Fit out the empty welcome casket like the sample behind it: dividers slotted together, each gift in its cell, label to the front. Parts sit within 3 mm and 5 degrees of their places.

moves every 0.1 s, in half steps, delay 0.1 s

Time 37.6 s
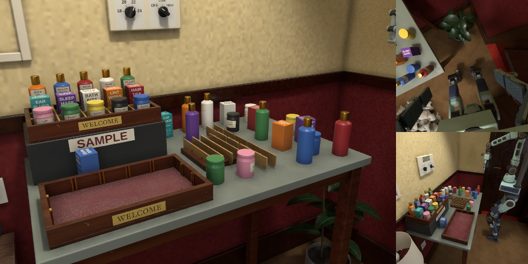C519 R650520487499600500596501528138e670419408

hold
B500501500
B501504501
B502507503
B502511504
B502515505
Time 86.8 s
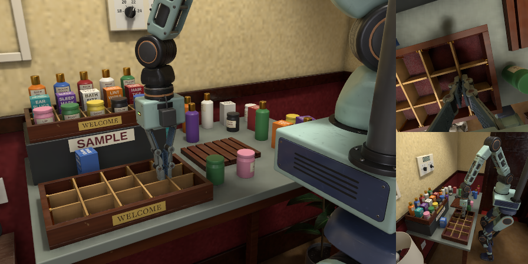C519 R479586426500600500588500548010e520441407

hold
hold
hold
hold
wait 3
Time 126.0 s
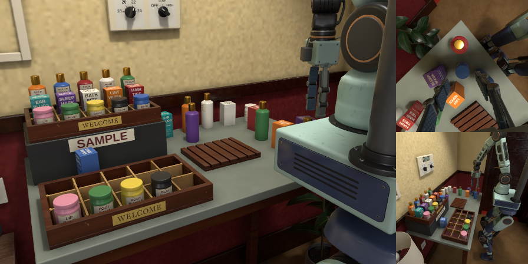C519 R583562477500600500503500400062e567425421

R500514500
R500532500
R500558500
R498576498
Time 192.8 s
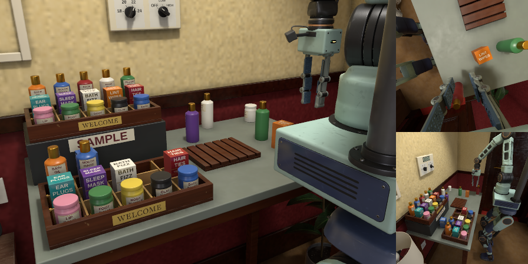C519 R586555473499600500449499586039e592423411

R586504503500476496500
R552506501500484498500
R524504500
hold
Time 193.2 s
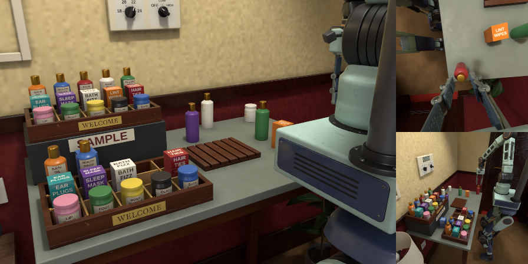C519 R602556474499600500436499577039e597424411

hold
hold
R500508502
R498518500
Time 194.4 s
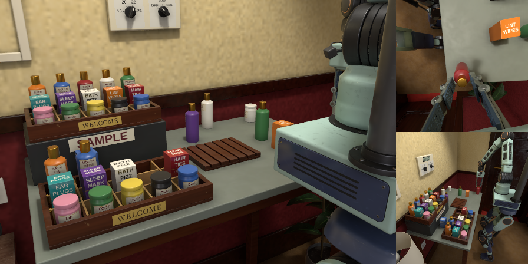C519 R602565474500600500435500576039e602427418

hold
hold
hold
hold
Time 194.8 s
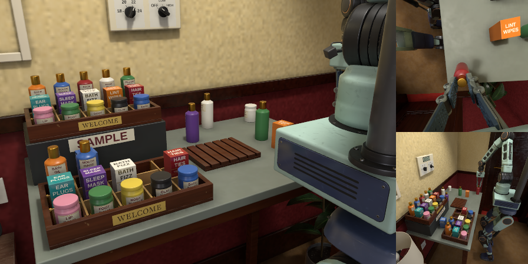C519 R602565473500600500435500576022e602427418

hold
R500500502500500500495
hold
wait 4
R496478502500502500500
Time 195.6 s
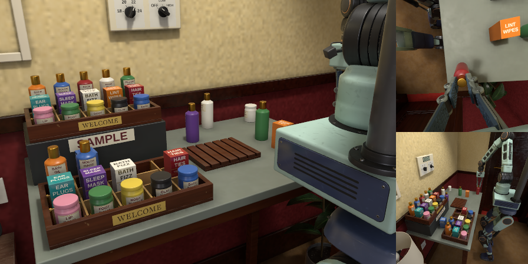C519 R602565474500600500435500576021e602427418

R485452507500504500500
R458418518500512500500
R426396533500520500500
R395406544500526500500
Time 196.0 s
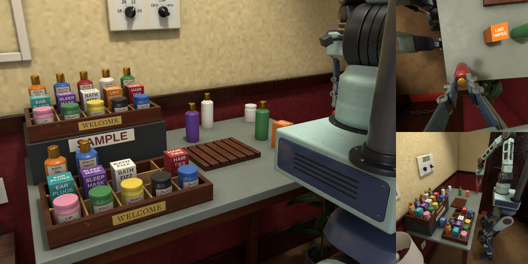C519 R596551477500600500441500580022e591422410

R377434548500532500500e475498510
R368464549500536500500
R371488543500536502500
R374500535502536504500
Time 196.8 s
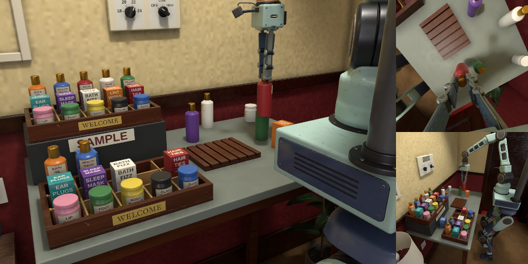C519 R542539491501600500488500599021e581427427

R387500486500538502500
R390500479500536502500
R392500471502536500500
R395498463502536500500
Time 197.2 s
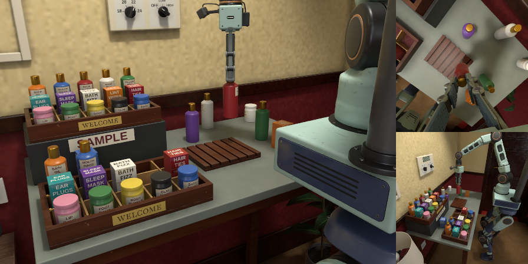C519 R517539488501600500516500599021e570430433

R398498457500536502500e455512509
R401500450500536502500e455512505
R403500442500536502500e452508499
R404498432500536502500e449506491
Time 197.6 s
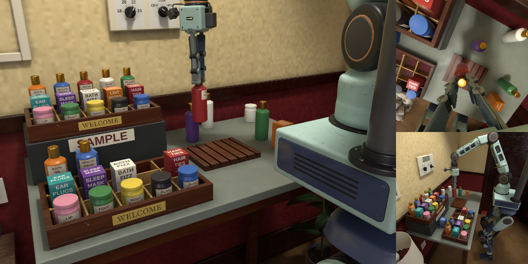C519 R495539478501600500542500591021e559433434

R407498424500536502500e447506487
R410500416500536502500e447508483
R413500411500536502500e448508479
R414502401500536502500e446508474
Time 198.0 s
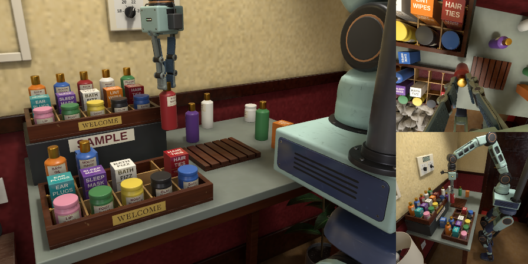C519 R474539461501600500565500576021e547434430

R418510395500536500500e442512474
R424532394500534500500e438518476
R432552399500532502500e438524478
R450552420500524502500
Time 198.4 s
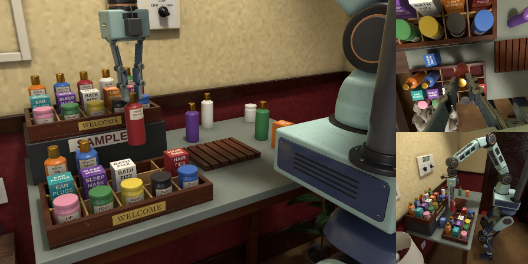C519 R457544438501600500583499556021e533439424

R471538449500514502500
R488518477500506502500
hold
hold
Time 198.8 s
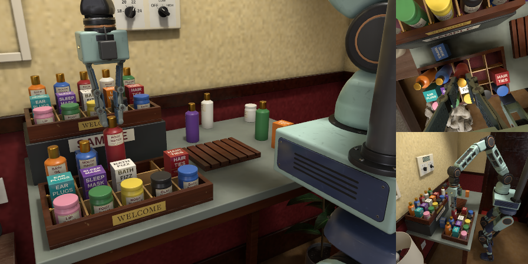C519 R451551428500600501588499548021e528441422

hold
hold
R498514500500502500500
R498530498
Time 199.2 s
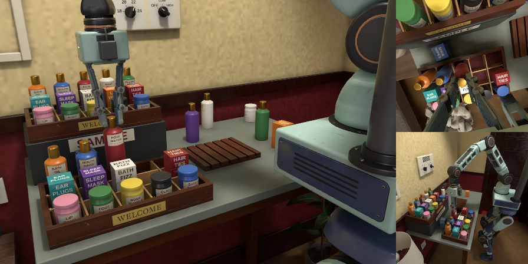C519 R451552428500600500588500548021e528441422

R500542498
R500544498
R500534500
R500522500
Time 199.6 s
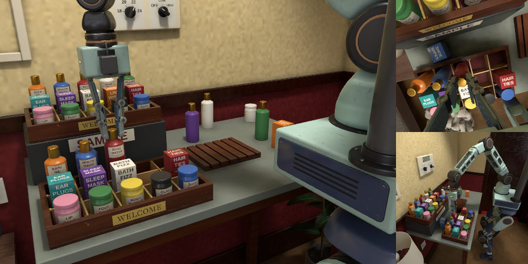C519 R451561428500600500588500547021e524444424

R500510500
R500504500500500500510
R500502500500500500505
hold
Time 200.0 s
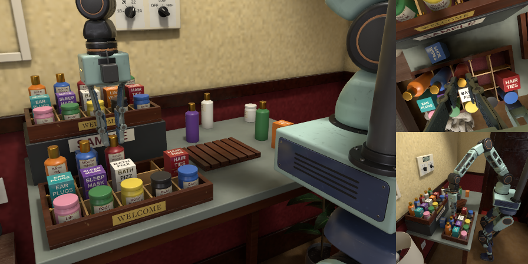C519 R451563428500600500588500548026e524445424

hold
hold
hold
R500480500
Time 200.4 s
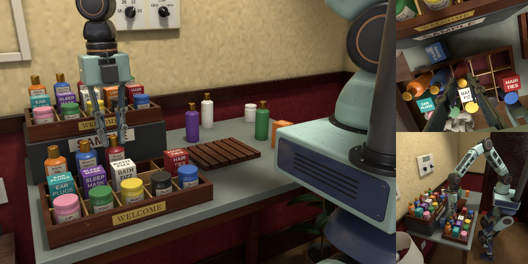C519 R451563428500600500588500548027e524445424

R502456500
R504440502500498500500
R513438507500494500500
R536460520500482500500
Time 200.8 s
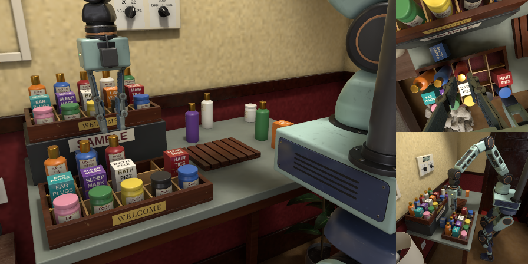C519 R452551428500600500587500549027e529440422

R565486535500468500500
R591498550498454500500
R609498559498444498512e580470520
R614500564500442498500e583472516
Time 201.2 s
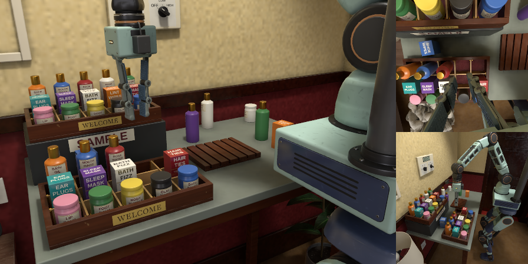C519 R471549438500600500566500575030e544433425

R614500566500440498500
R612500568500440498500
R607500571500440498500
R607500577500440498500
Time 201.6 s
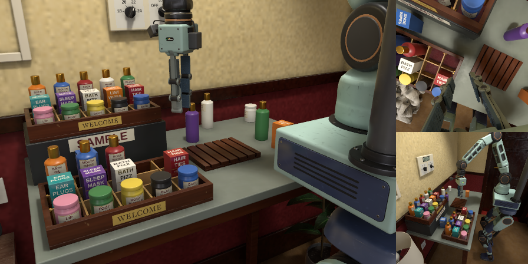C519 R495549453499600500527500596039e561428425

R604500581498440498500
R602500585500438498500
R600500589500438498500e558508524
R596500588500440498500
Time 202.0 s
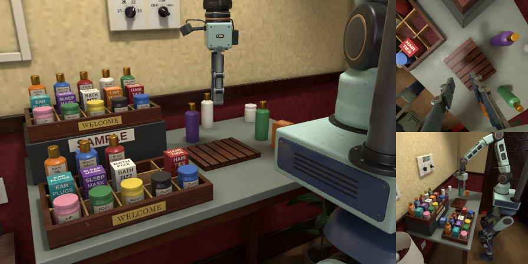C519 R518549472499600500481500598039e574428428

R597500594500440498500
R593500596502440498500
R591502598502440498500
R585510595500442498500
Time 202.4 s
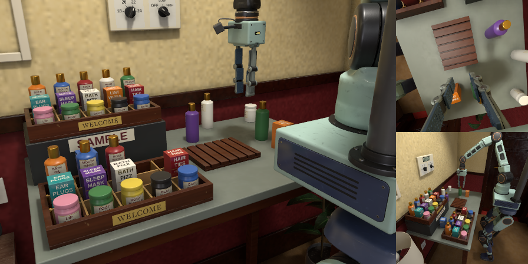C519 R538549493500600500440500580039e587433437

R573520588500448498500
R555528568502462498500
R534530542502476500500e527532531
R512518519502488500500e514518518
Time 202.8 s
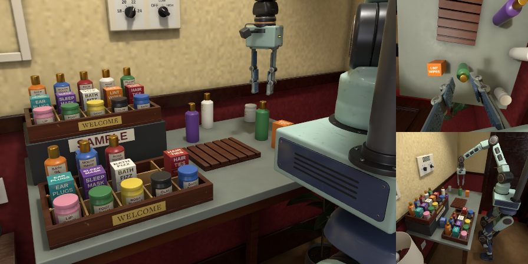C519 R551555507500600499419500558039e595442446

hold
R498500500
hold
R500502500
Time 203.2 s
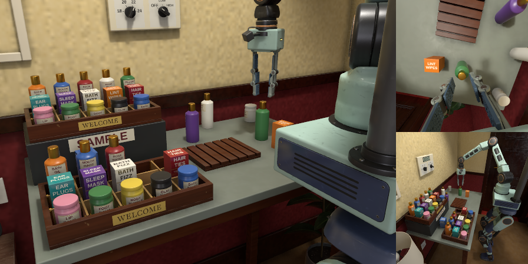C519 R551556508500600500418500557039e596442447

R500508500
R498518498
R498530498
R498538498
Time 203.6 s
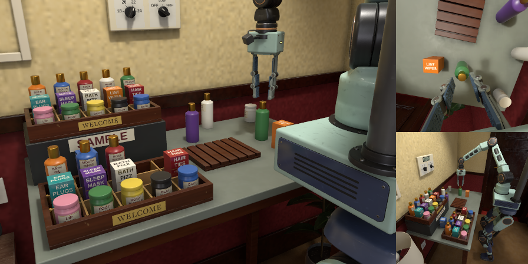C519 R551559508500600500418500557039e596443448

R500534500
R500522500
R500510500
hold
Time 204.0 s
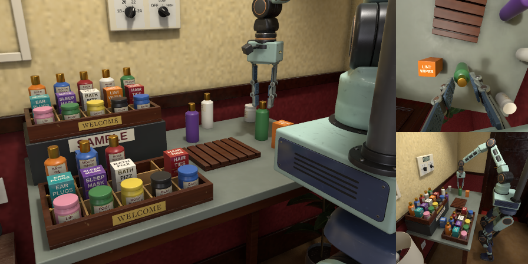C519 R551565508500600500418500557039e595446451

R500500500
R500500500500500500479
hold
hold
hold
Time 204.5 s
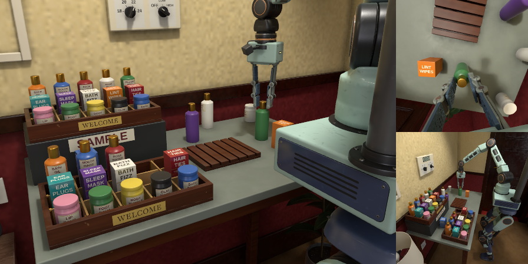C519 R551565508500600500418500557022e595446451

hold
hold
R500500500500500500495
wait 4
R500494500
R496488498
R483476492502510500500
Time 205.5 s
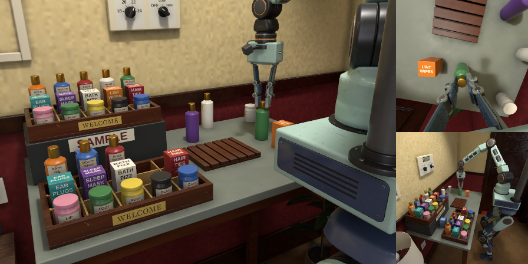C519 R551564508500600500418500557022e595445450

R466464482500522500500
R435456465500542500500
R407454448500560500500
R394460439500570500500
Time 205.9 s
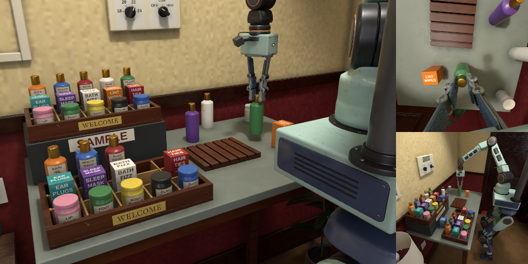C519 R541556502500600500434500575022e586438444

R392470435500576500500
R395484429500578500500
R397492425500578502500e438488478
R401496422500578502500
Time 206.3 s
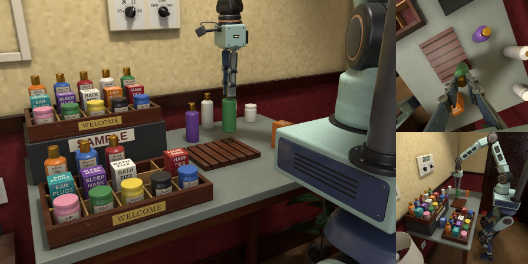C519 R517551487501600500485500599022e570433438

R408498416500578502500
R411500406500578502500
R415500403500578502500
R420498401500578502500
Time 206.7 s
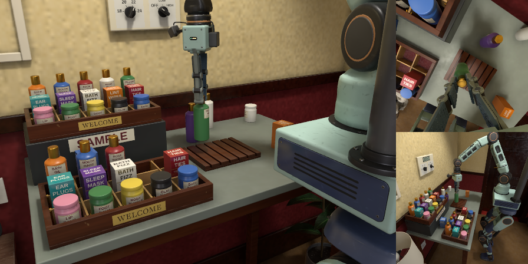C519 R497551468500600501543499590022e557431430

R424498398500576502500
R439500409500564500500
R453502427498552500500
R472502457498532502500
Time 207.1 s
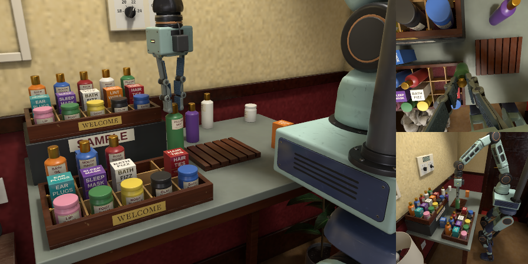C519 R482551447501600501582499557022e548430422

R488504481498514502500
hold
R500500500500502500500
hold
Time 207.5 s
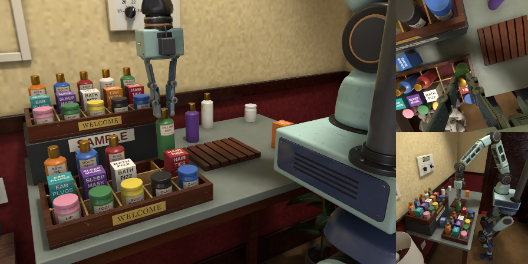C519 R479552443500600500588500548022e547430422

R500500500
R500502500
R500514498
R500528496
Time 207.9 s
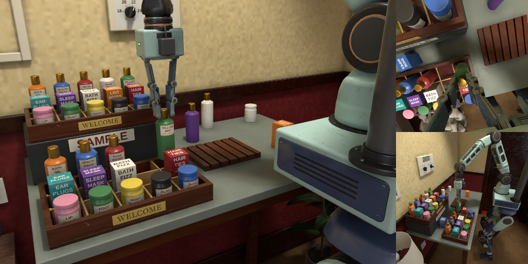C519 R479552443500600500588500547022e546431422

R500540498
R500542500
R500534500
R498522500
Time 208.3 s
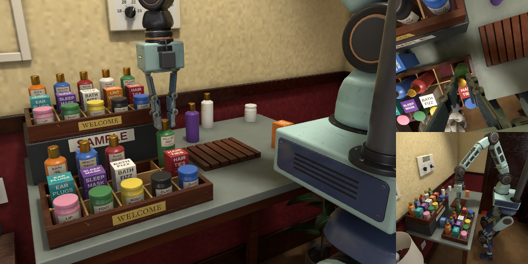C519 R479561443500600500588500547022e542434425

R500510500
R500504500500498500510
R502502500500498500505
hold
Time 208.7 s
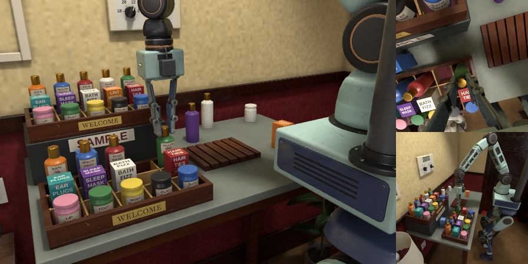C519 R479563443500600500588500548027e541434425

hold
hold
hold
R500478500e514492497
R500456500e523484490
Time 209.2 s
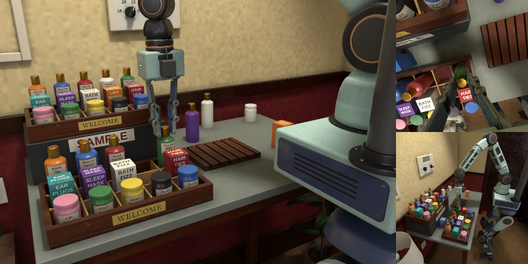C519 R479563443501600500588500548027e543434425

R504448504e526482485
R509454511500502500500e526484487
R529472533500506500500
R554490560500508500534
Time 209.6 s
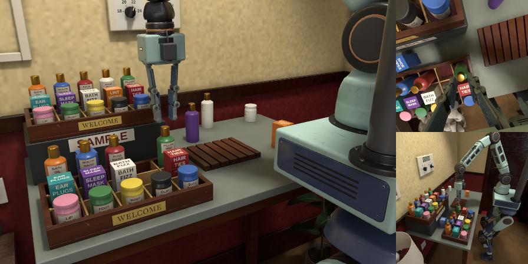C519 R481552445500600500588500547027e549430423

R581502575498510500500
R601502579500512500500
R610500567500512500500
R613500554500512500500
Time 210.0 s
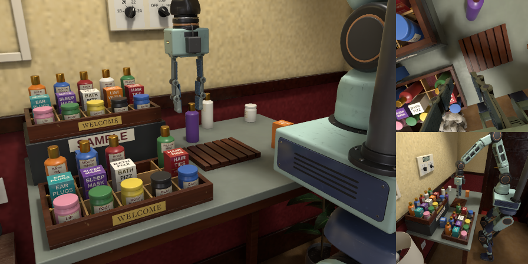C519 R500552461500600500592500539059e559427423

R617500538500514498500
R620502522500514498500
R626510509500512498500
R629522497500512498500
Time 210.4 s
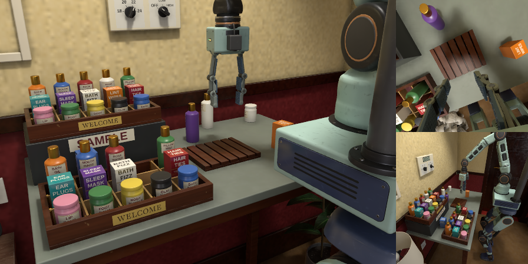C519 R526553468499600500595501530061e569423417

R626546485500512498500
R617566476500512498500
R587560477500510498500
R554540481
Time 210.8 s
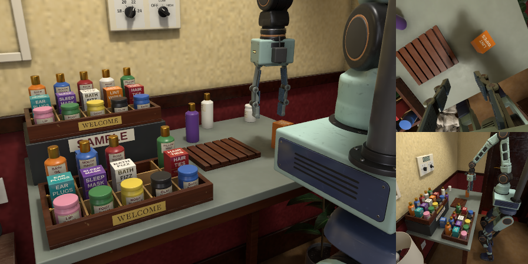C519 R553564464499600500598501521061e574423417

R525518490500502498500
R506506497
hold
hold
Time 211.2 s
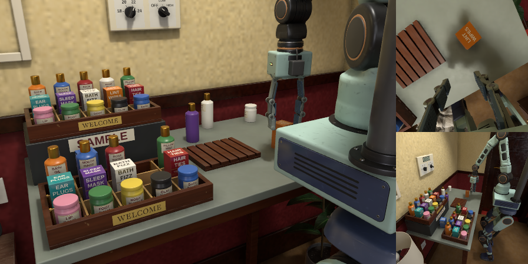C519 R557567462500600500598500520061e574424418

R500486500
R500468500
R500438500
R500416500
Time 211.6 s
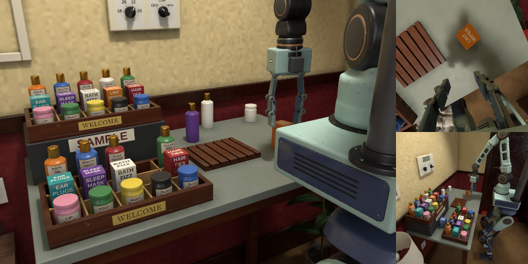C519 R557562462500600500598500520061e575421410

R500406498
R500408500
R500432500
R500458500
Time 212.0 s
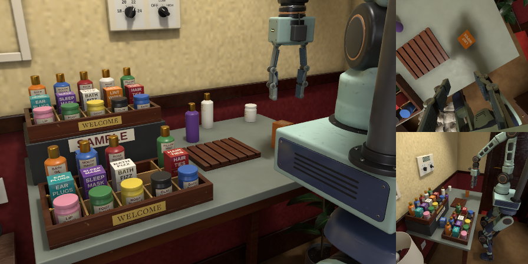C519 R557543462500600501598500520061e575419394

R500480500
hold
hold
R503516514500494500500
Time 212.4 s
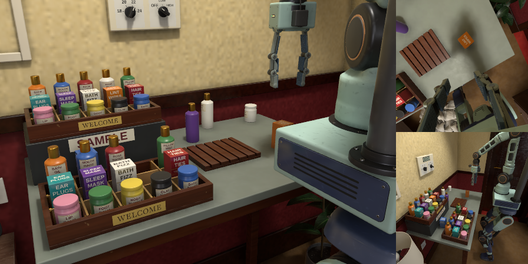C519 R557539462500600500598500520061e575419392

R507532531500486500500
R510560555500474500500
R515584574500462500500
R518596582500458500500e520536639
